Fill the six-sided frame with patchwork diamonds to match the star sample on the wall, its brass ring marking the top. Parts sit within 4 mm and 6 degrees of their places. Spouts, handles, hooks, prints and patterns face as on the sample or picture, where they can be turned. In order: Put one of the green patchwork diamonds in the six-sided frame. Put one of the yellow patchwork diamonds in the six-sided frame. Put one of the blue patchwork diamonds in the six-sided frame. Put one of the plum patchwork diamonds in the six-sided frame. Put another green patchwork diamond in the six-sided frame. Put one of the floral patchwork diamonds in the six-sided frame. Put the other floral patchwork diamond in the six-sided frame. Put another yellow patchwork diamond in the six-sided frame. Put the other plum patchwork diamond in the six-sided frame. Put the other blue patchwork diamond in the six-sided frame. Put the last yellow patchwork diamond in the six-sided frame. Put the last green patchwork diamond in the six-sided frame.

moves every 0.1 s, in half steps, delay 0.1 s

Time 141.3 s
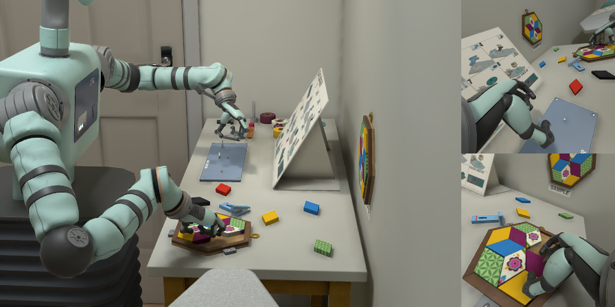C520 R480673594493588547599510495026t513512591i513566592m506536561e428637506 L493655705477591464416500554031t513491591i513431591m505463562e414618752

R522460513500502500500
R539468526500504498500m500500501
R556478536500504498500
R570486543499504496500
R578488549501506494500
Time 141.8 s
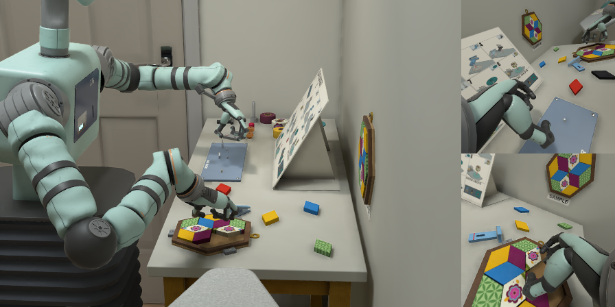C520 R489666600495588547599510493028t512511591i513567592m506536562e438636512 L493655705477591464416500554031t513491591i513431591m505463562e414618752

R580492551501508494500
R582494550499508496500
R582498550499506496500e554492569
R582500552501506494500e549488568
R582502550501508494500
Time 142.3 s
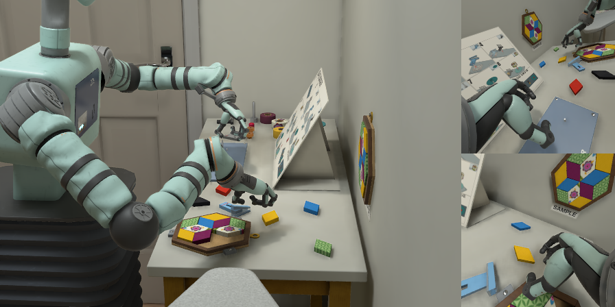C520 R512665614500588547599507487028t512511591i513567592m506536562e454636531 L493655705477591464416500554031t513491591i513431591m505463562e414618752

R582506550501508494500
R582508550501506494500
R580510549499506494500
R572512542499506494500
R560516535501506494500
